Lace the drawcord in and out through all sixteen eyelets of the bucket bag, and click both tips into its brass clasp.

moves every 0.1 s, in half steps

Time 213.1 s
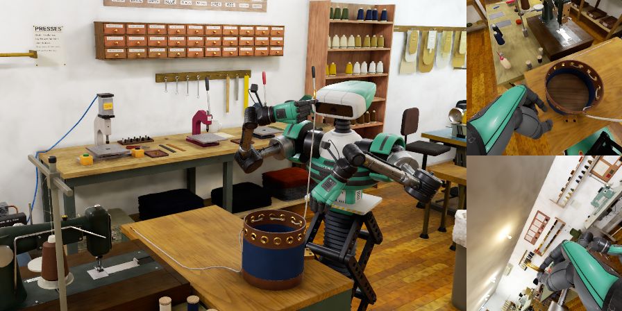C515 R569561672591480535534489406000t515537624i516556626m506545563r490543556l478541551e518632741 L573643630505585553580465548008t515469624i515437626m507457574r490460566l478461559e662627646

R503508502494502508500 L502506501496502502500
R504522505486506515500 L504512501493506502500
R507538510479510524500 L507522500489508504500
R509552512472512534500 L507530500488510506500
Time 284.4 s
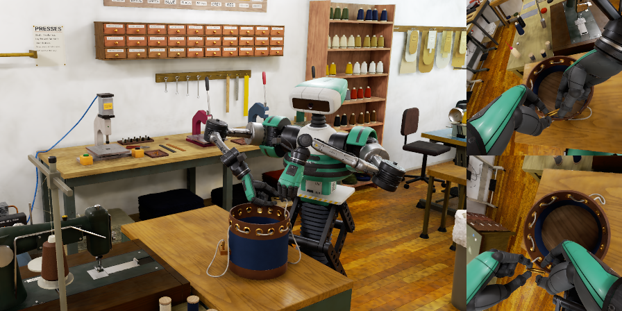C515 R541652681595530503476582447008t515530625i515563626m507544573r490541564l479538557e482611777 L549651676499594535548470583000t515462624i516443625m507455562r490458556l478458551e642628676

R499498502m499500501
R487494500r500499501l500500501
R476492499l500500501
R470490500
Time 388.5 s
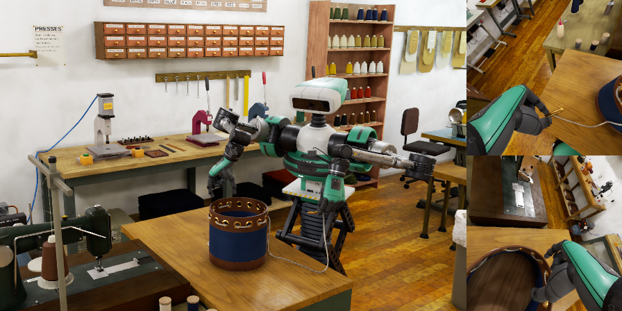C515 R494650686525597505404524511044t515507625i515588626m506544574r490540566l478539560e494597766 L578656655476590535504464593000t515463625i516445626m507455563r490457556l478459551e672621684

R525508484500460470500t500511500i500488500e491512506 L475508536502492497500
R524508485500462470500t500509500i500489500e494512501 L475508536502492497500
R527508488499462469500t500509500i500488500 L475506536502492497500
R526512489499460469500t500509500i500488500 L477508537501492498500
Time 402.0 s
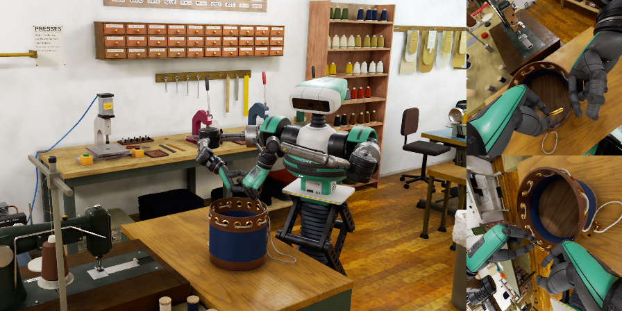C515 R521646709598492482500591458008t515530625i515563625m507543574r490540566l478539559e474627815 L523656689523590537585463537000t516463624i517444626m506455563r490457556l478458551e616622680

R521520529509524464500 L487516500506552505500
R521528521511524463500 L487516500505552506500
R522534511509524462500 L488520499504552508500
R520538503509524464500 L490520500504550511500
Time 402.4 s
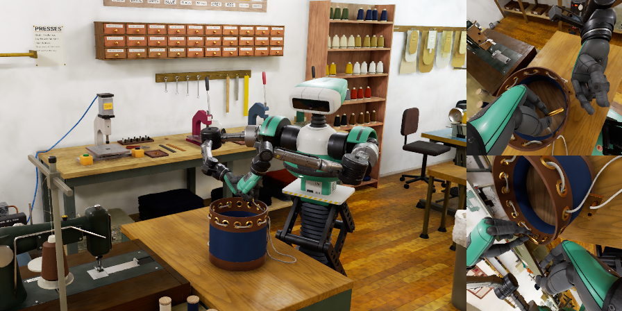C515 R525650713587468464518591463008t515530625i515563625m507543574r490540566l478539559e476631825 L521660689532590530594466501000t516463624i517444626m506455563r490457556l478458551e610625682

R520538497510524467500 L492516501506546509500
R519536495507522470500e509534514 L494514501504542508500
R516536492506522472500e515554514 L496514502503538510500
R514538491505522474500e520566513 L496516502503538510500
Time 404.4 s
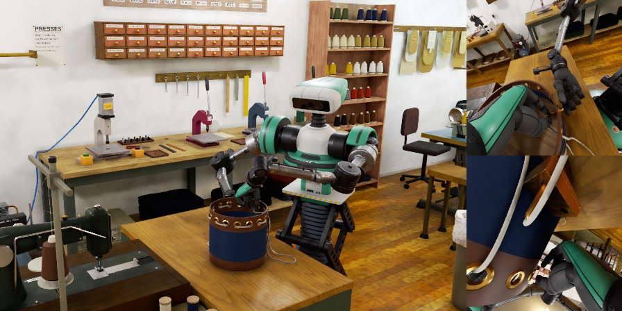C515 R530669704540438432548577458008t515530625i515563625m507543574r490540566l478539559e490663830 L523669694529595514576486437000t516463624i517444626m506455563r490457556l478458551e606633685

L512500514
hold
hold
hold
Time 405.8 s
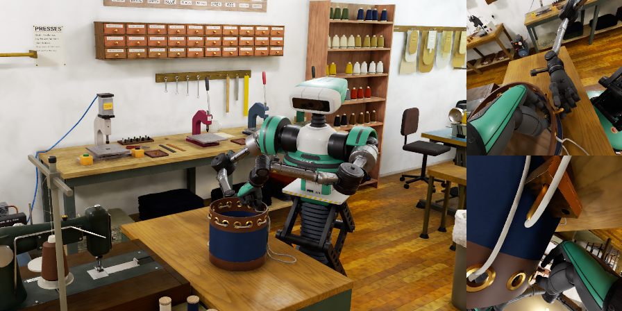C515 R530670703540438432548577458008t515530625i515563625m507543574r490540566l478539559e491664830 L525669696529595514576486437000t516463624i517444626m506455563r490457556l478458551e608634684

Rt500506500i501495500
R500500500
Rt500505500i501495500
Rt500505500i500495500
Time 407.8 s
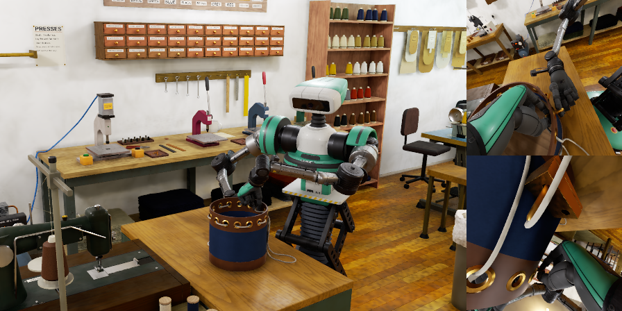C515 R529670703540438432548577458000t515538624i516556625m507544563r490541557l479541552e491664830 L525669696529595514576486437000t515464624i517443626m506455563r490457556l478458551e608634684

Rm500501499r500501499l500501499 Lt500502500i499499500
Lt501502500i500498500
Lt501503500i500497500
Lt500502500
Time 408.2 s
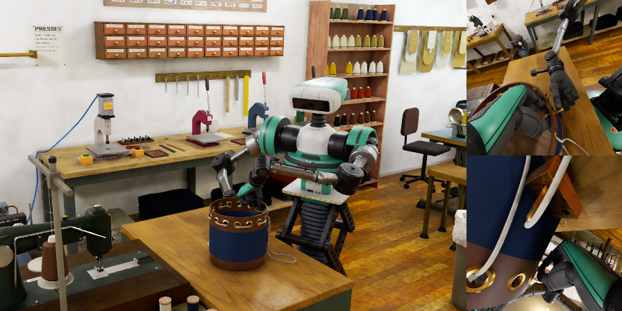C515 R529670703540438432548577458000t515538624i516556625m507545563r490542556l478542551e491664830 L525669696529595514576486437004t516467624i516441626m506455563r490457556l478458551e608634684

Lt500500499m500500501r500500501
Lt499500500i499498500m500500502r500501502l500500503
Lm500501507r500502506l501502505
Lm500501505r500501504l501503506
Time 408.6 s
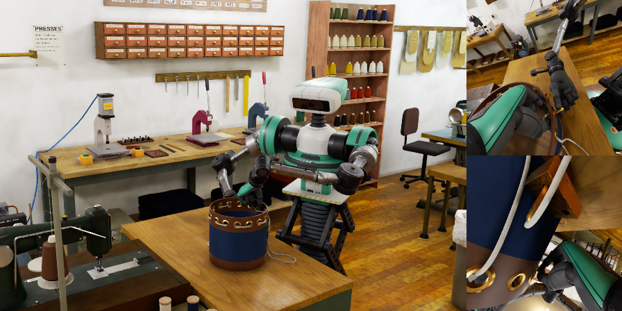C515 R529670703540438432548577458000t515538624i516556625m507545563r490542556l478542551e491664830 L525669696529595514576486437005t515467624i516439626m506456567r490459560l478459555e608634684

Lm500501507r500503504l501502503
R504498505e505506506 L498498499m500500505r500502503l500500502
R510496513e509506514 L495494496m500500505r500502503l500500502
R517496518e510502517 L494490495m500500502r500500502l501501502
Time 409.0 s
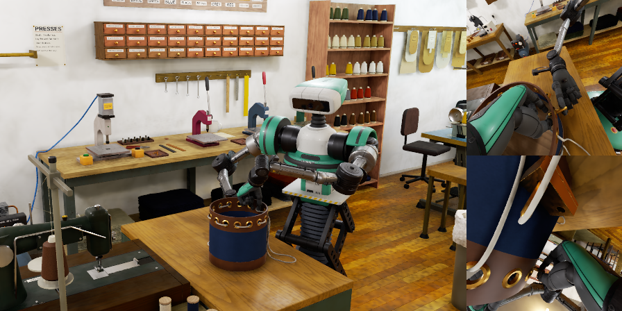C515 R530670705540438432548577458000t515538624i516556625m507545563r490542556l478542551e492665832 L524668695529594515576486437005t515468624i516439626m506456573r490461563l478460557e607634685

R517494520e510500520 L494488495m500500502r500500502l501501502
R517496520e510500520 L494488495r500499501
R515494519e508498519 L494488495r500499501
R514492518e508498519 L494486495r500499501
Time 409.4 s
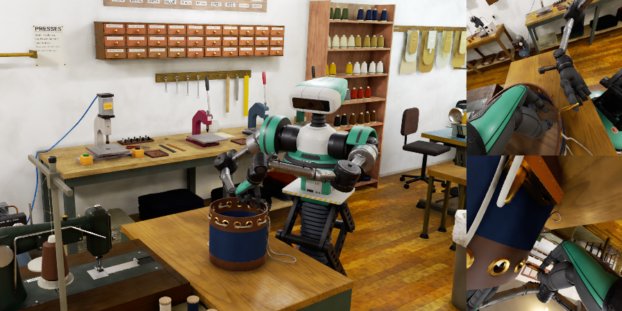C515 R534668709540438432548577458000t515538624i516556625m507545563r490542556l478542551e494665836 L523665694529595515576486437005t515468624i516439626m506456574r490460565l479461559e605632686

R515496516e510502517 L495486496
R513498512e509504512 L496490499
hold
R502500501 L500498500
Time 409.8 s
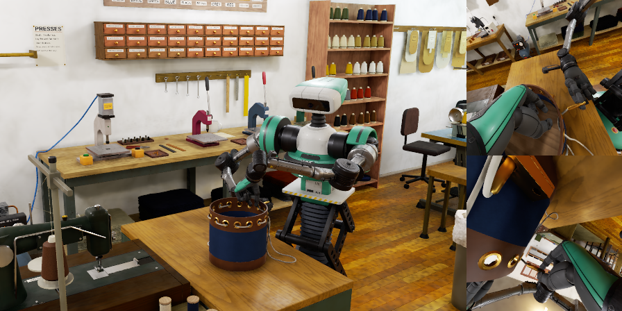C515 R536668711540438432548577458000t515538624i516556625m507545563r490542556l478542551e495665838 L522664694529595515576486437005t515468624i516439626m506456574r490460566l479461559e604631686

hold
hold
R513492512 Lt500502500i500498499
R526484525e512498524
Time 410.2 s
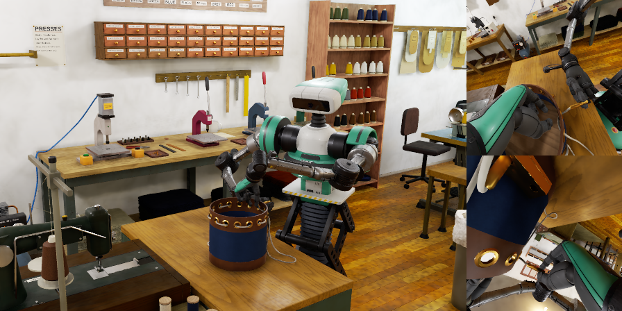C515 R538667713540438432548577458000t515538624i516556625m507545563r490542556l478542551e495665839 L522664694529595515576486437006t515468624i516438625m506456574r490460566l479461559e604631686

R534478531499498502500e517500530 L502498501499502502500
R534476531496494505500e512496524 L503494502498506503500
R515474519489482514500e493490502 L505484506494518505500
R494474505485470524500e477490475 L509474512490532507500
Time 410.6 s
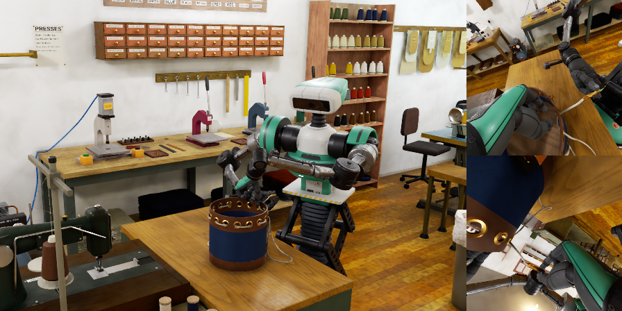C515 R543662718550438439546579458000t515538624i516556625m507545563r490542556l478542551e497664843 L523662695527596509571486431008t515470624i516437625m506456575r490460566l479461559e604630686

R481472498480462530500 L511466516487542510500
R480472497479460534500 L511464518486546509500
R481468498479460534500 L511460521486548509500e489470504
R483466500479460534500 L511458521486548509500e495462504
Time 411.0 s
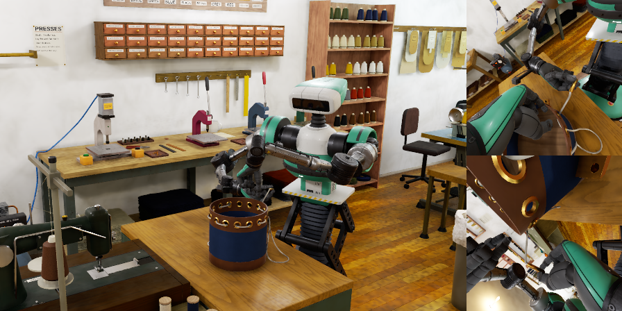C515 R540656719578447467538583459000t515538624i516556625m507545563r490542556l478542551e490662833 L525654698520598490545482412008t515470624i516437625m506456575r490460566l479461559e602625686

R483466500479460534500 L511460521486550509500e495456504
R483468500478462536500 L511462521486550509500e498452503
R484470498478462536500 L513464520487550508500e499452504
R484468495479462534500 L513464520485548506500e501452506
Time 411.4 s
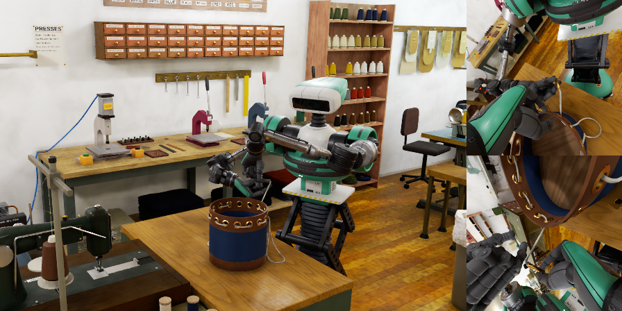C515 R537651720595468499528584455000t515538624i516556625m507545563r490542556l478542551e486661819 L526646701506597475512474404008t515470624i516437625m506456575r490460566l479461559e602615687

R484472488479462534500 L513466520485548506500e501458506
R483478482481460535500e487482408 L512472517486548505500e502456507
R481480475481460535500e490466404 L511476516486548505500e503458510
R479480471479460534500e497456405 L511480516486548505500e504456511
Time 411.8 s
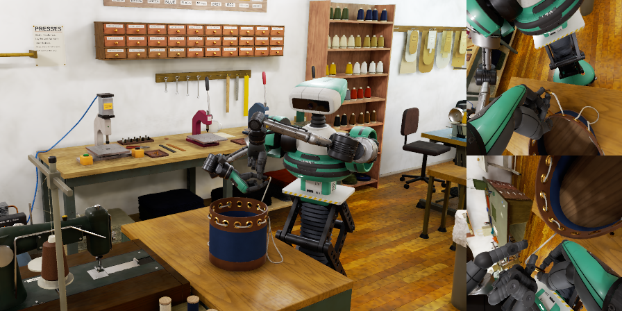C515 R532647717595495530521584449000t515538624i516556625m507545563r490542556l478542551e483657800 L528640705491593464479463409008t515470624i516437625m506456575r490460566l479461559e602606689

R480492467479460534500 L512492517486546502500e507464508
R476494462480460533500 L512496514484546501500e502474507
R473504457481460528500e511446413 L514506511484546498500e508474506
R468512456481462525500e508436426 L515514506487544498500e510476503
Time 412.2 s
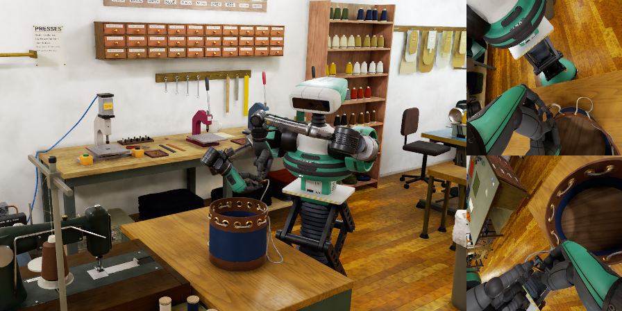C515 R526648710581520555519580443000t515538624i516556625m507545563r490542556l478542551e485647780 L530640707477589460451454426008t515470624i516437625m506456575r490460566l479461559e603599690

R474512468487472518500e507448450 L512518501491532498500
R485506484493484510500e505468471 L505522496493518500500
R494502495496492505500 L497526490
R498500499 L494526488
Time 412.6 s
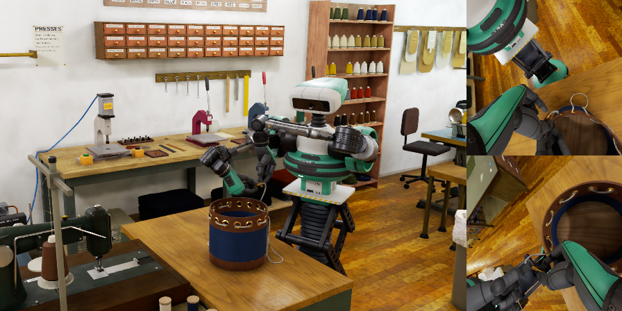C515 R523650707572528563520579442000t515538624i516556625m507545563r490542556l478542551e486640772 L531644706473587459442451435008t515470624i516437625m506456575r490460566l479461559e604599689

L493516492
hold
hold
L502498501
hold
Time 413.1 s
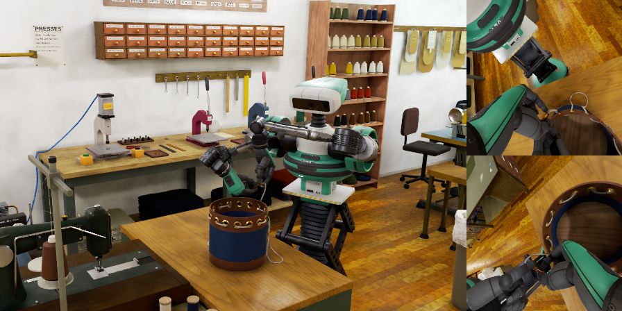C515 R523649707572529563520579441000t515538624i516556625m507545563r490542556l478542551e486640772 L530646705473587459442451435008t515470624i516437625m506456575r490460566l479461559e604600689

hold
hold
Lt500495500i500503500
L502498501
hold
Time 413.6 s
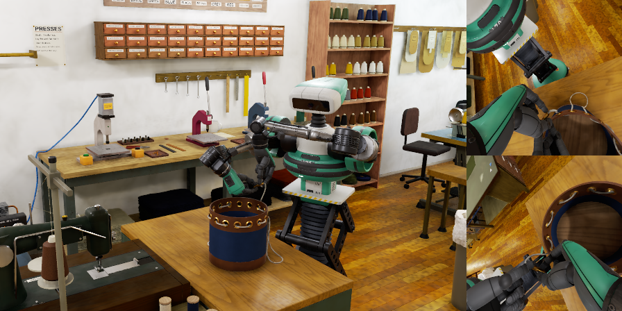C515 R523650707572529563520579441000t515538624i516556625m507545563r490542556l478542551e486640772 L530646705473587459442451435004t515466624i516439625m506456574r490460566l479461559e604600689

Lt500496500i500504500
L502500501t500496500
Lt500496500i500504500
Lt500500499i500501500
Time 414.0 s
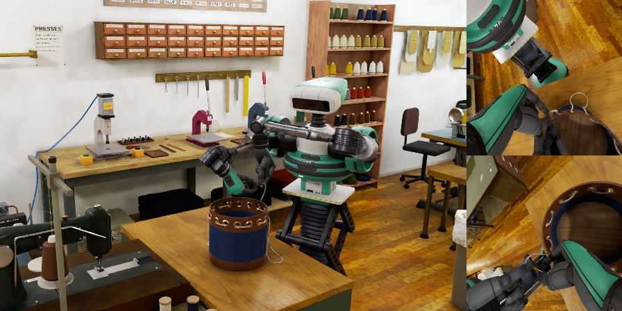C515 R523650707572529563520579441000t515538624i516556625m507545563r490542556l478542551e486640772 L530646706473587459442451435000t515463625i516441626m506456574r490460566l479461559e604600689

Lt500496498i501504498m500500499r500500499
Lt501492497i502508497m500500497r500500497l500500497
Lt501490497i502509497l501500497
Lm500500497r500500497
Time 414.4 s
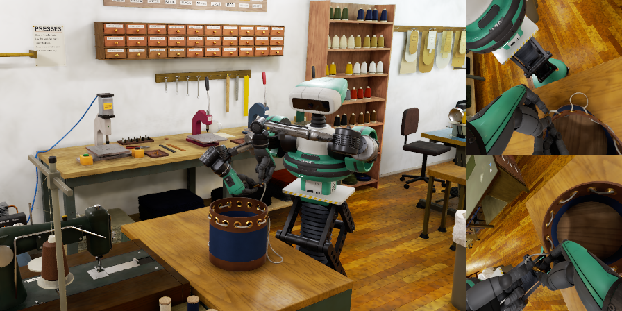C515 R523649707572529563520579441000t515538624i516556625m507545563r490542556l478542551e486640772 L530646706473587459442451435000t515462624i517443625m506456572r490460563l479461557e604600689

Lm500500497r500500497l501499497
Rt501510497i502491497r500501500 Lm500500497
Rt500503499i500497499 Lm500500497r500500497
Rt500499500i500501500r500499500 Lm500500497r500499497l500500498
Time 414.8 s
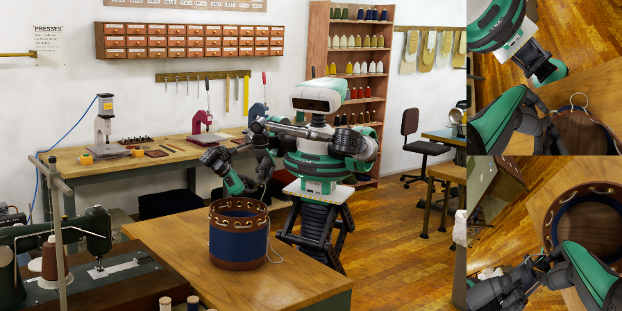C515 R523649707572529563520579441000t515537625i516557626m507545563r490543556l478542551e486640772 L530646706473587459442451435000t515462624i517443625m506456568r490460560l479460554e604600689

Rt500499500r500499500
Rt500498500i500502500 Lm500500497r500499497l500500498
Rt500498500i500502500
Rt500494500i499506500m500500502r500500501l500499501 Lm500500497r500499498l500499498
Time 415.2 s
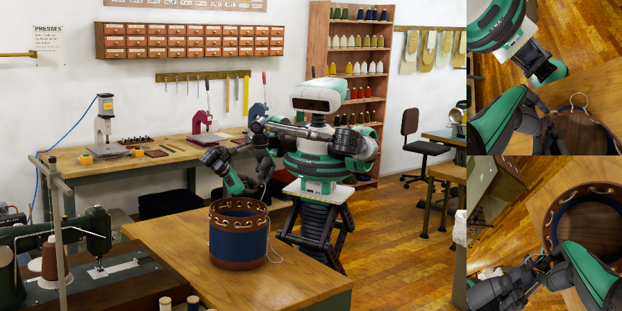C515 R523649707572529563520579441003t515535625i516559626m507545563r490542556l478542551e486640772 L530646706473587459442451435000t515462624i517443625m507456565r490459557l479460552e604600689

Rt500495500i499505500r500498503
Ri499503500m500499507r500499506l501498505
Rm500499504r500499504l500499504 Lt502492497m500499498r499498499l500499500
Rm499499507r500500503l500499503
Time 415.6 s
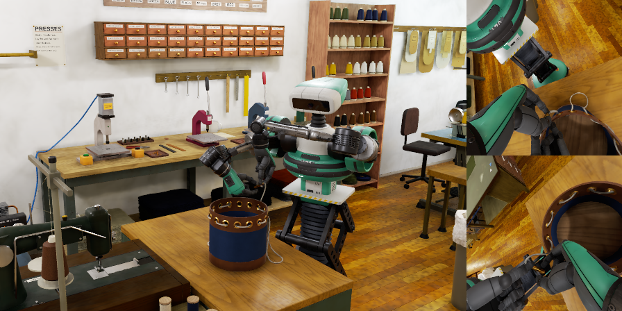C515 R523649707572529563520579441009t515530625i515563626m507544568r490540561l478540555e486640772 L531646706473587459442451435000t515462624i517443625m507455563r490458556l478459551e604600689

Rm499500505r500500502l501498503
R498498499m499500505r500500502l501499503
R490496490r500500502e501486496
R482492484r500500502e500472490 L500498500500502500500
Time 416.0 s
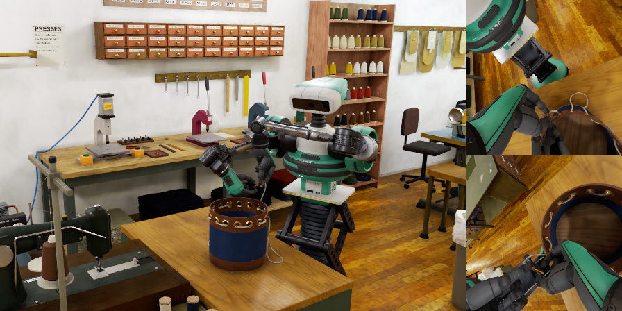C515 R522649705572529563520579441009t515530625i515563626m506543573r490540564l479539558e486638772 L531646706473587459442451435000t516462624i517443625m507455562r490457556l478458551e604600689

R478492483499500502500m500500501r500500502l500500501e501470488 L500494500503502502500
R477492487496502502500l500500501e499476494 L500486500511504506500
R474492495492502507500r500500501e494476505 L498470499522508514500
R470492503487502510500e486480515 L498454499531512521500
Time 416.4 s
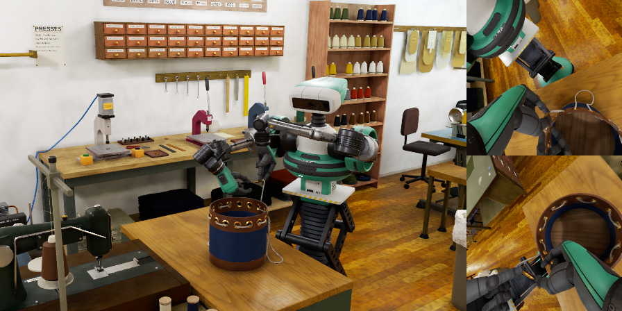C515 R516648703572533561517577438008t515530625i515563626m506543574r490540565l479539559e486633771 L530642706465589470443454432000t516462624i517443625m507455562r490457556l478458551e607601687

R466490505486502512500e485484519 L498442499538514526500
R465492506486504512500 L496438499541516529500
R464492505485504514500 L493436500543518530500
R464490505485504514500 L494440501543518530500
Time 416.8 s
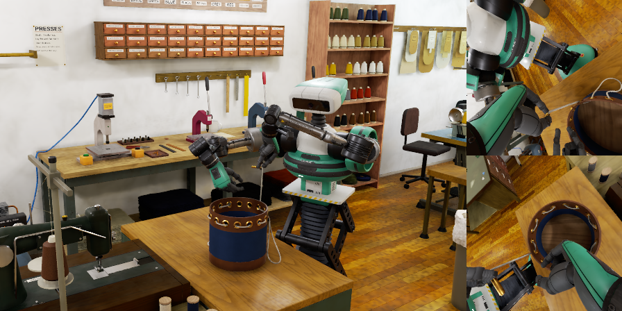C515 R508646704570546555508571430008t515530625i515563626m506543574r490540566l479539559e483630775 L528628707445583502443464426000t516462624i517443625m507455562r490457556l478458551e614605683

R465490506485504514500 L494440501543518530500e517524488
R464490508485504514500 L496440499541516531500e513520490
R467490507485502514500 L494440501541516531500
R465490506485502514500 L494442501540516533500
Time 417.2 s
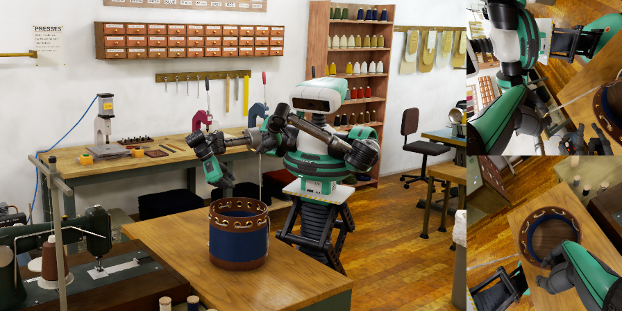C515 R501645705566559547500562422008t515530625i515563626m506543574r490540566l479539559e480628780 L526615708430563532441473424000t516462624i517443625m507455562r490457556l478458551e617610681

R465494506486504512500 L494446501540518533500
R465492506486504512500 L494446501540518533500
R466490509485504514500 L495446504540516533500
R467490507485504514500 L494446505540516533500e470554510
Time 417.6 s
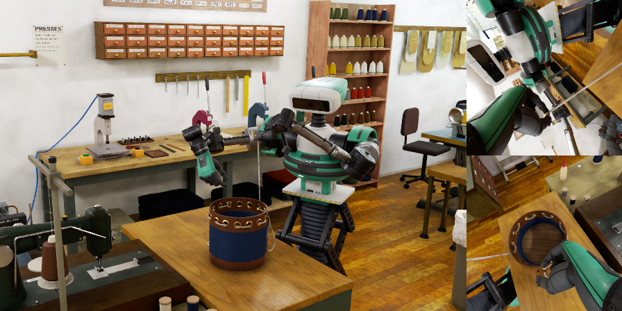C515 R493644706561570538492553416008t515530625i515563626m506543574r490540566l479539559e478627786 L525602709423532556437481424000t516462624i517443625m507455562r490457556l478458551e615618680

R467492507486504515500 L494448505540516533500e461558515
R467492507488504513500 L494450505540514533500
R467492507486504512500 L492450507540514533500
R468490506486504512500 L494450508540514533500
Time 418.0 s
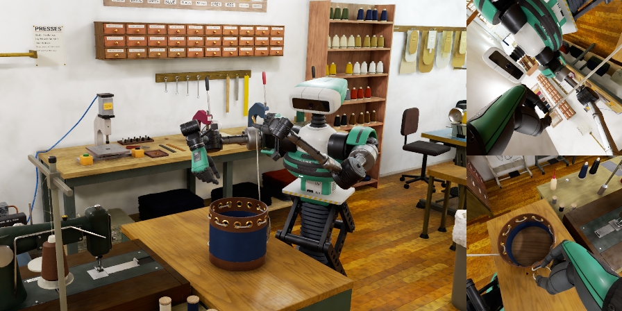C515 R487643707556577530486545412008t515530625i515563626m506543574r490540566l479539559e476626791 L524591710426499567434487426000t516462624i517443625m507455562r490457556l478458551e607628684

R468492506486504515500 L494450511542514534500
R470492507488504513500 L494446511540512533500e457534530
R478494506490504510500 L494424515528504526500e454512531
R488496503494502505500 L493400520515494516500e460480523
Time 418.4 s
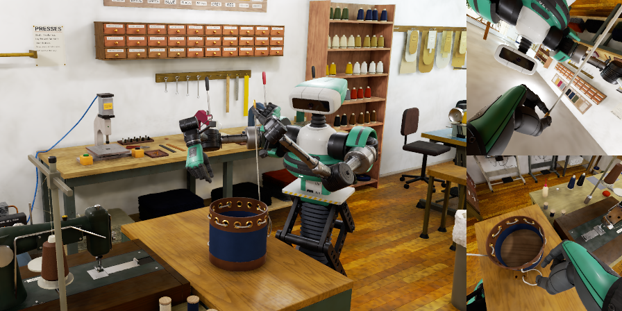C515 R480641708549585521479534408008t515530625i515563626m506543574r490540566l479539559e475626796 L522574713435464566432490428000t516462623i517443625m507455562r490457556l478458551e599634690

L495382524506486509500e477448507
L496372525501484506500e493424500
L496374525499482502500e497416500
L497386523499482502500e500418503
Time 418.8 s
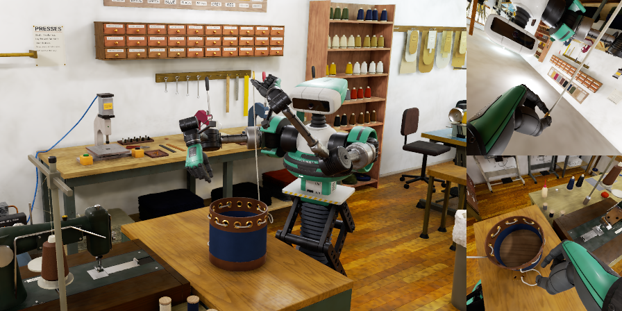C515 R480641708548585520479534408008t515530625i515563626m506543574r490540566l479539559e475626797 L521548717429461559441489420000t516462623i517443625m507455562r490457556l478458551e595619691

L497412518500486503500e501436506
L496440512500490503500e502458507
L496472505e503478502
L500490500e504496501
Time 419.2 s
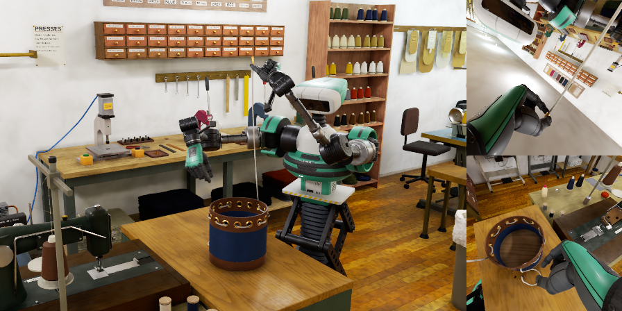C515 R479641708548585520479534408008t515530625i515563626m506543574r490540566l479539559e475626797 L520537719426461554446488417000t516462623i517443625m507455562r490457556l478458551e596609692

hold
hold
hold
hold
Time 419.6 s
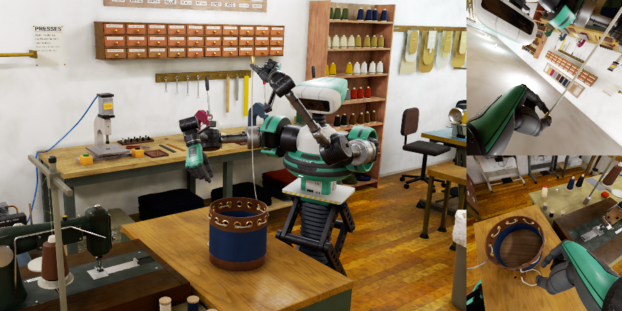C515 R480641708548585520479534408008t515530625i515563626m506543574r490540566l479539559e475626797 L520537719426460554446488417000t516462623i517443625m507455562r490457556l478458551e596609692

hold
R500500503
hold
Lt502493498
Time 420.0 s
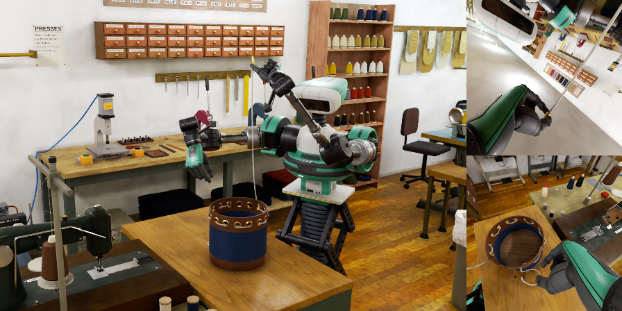C515 R480641708548585520479534408008t515530625i515563626m506543574r490540566l479539559e475626797 L520537719426460554446488417000t516462624i517443625m507455562r490457556l478458551e596609692

R500498500
hold
hold
hold
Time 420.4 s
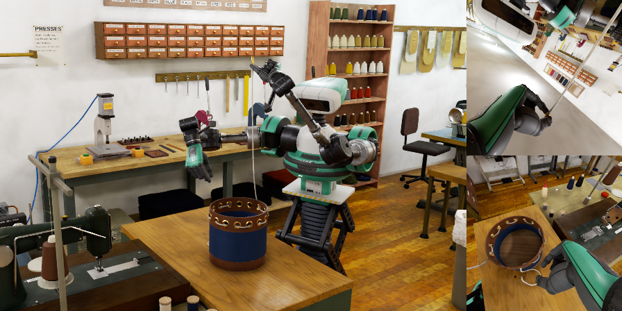C515 R479641708548585520479534408008t515530625i515563626m506543574r490540566l479539559e475626797 L520537719426460554446488417000t517463624i517443625m507455562r490457556l478458551e596609692

hold
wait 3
R505502496500496500500 L501514498499496492500
R510504493498490499500 L502532494497490480500
R517508488497484500500 L504554488496482469500
